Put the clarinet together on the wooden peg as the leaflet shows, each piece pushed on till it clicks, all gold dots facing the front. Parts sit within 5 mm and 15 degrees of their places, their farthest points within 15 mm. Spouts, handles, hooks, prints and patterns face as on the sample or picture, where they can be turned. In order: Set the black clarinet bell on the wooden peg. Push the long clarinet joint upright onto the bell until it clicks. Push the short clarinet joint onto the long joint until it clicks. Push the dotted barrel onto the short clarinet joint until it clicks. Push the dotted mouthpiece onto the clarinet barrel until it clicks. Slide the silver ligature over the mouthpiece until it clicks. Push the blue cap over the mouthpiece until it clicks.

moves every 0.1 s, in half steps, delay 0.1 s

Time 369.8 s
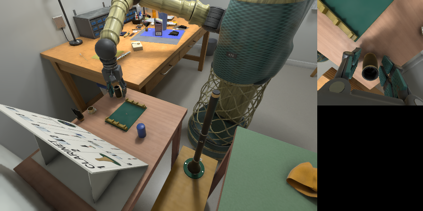C544 R444620405500600500400500502055e462530519

R502498499500500500460
R502500499500500500460
R502500499500500500469
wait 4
R502488499
R508474494
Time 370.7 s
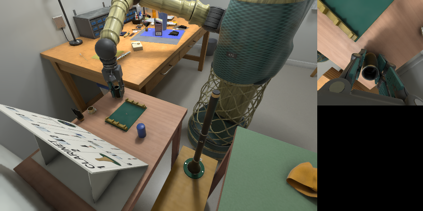C544 R444620405500600500400500502031e462530519

R527460482500502500500
R550452469500506500500
R566446455501512502500
R574442450500516500500
R578444448500520500500
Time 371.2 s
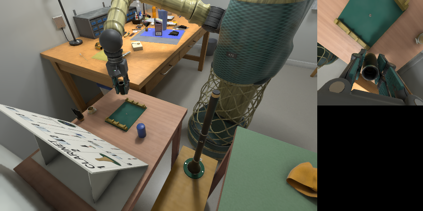C544 R455608397499600500400499509031e464523515

R579442450500522500500
R581444449499522498500e518464454
R580444447499520498500e519464453
R578446448499520498500e522460450
R578444448500522500500e526458448
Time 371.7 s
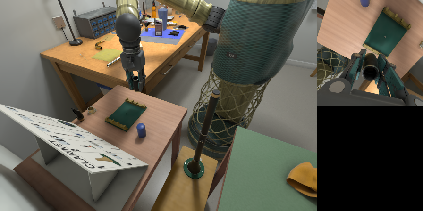C544 R476593384500600500404500528031e469512502

R580444447500522500500e529458445
R580446447499522498500
R580446447499520498500
R579448450500520500500
R580448447500522500500
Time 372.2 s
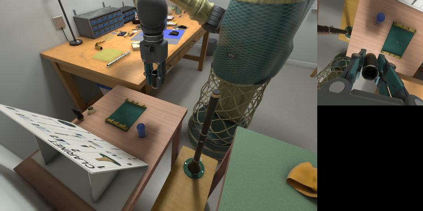C544 R498579370500600500412500547031e477500487

R582448447500522500500
R582450447500520500500
R582450447499520498500
R582452447497522499500
R584456446498522501500
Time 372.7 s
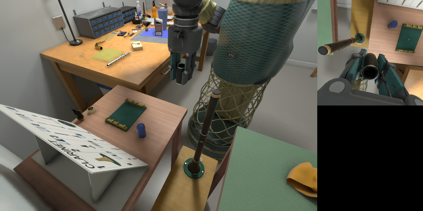C544 R520565355500600500423500564031e490489472

R584462446500520500500
R582472447500516500500
R568488455499510498500
R552504468499506498500
R529518481
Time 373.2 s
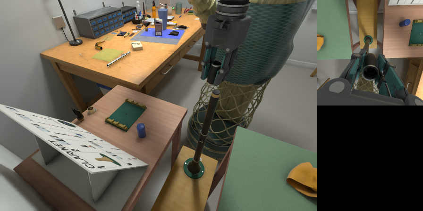C544 R540558342500600501433500575031e505482456

R510524492
R502516499
hold
hold
hold
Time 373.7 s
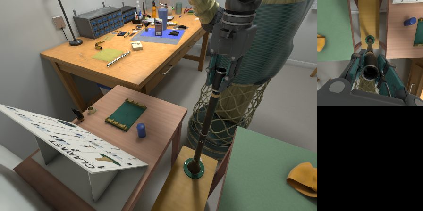C544 R543561340500600500434500575031e506483453

R500502500
R502504499
R503508501
R503510501
R502510499
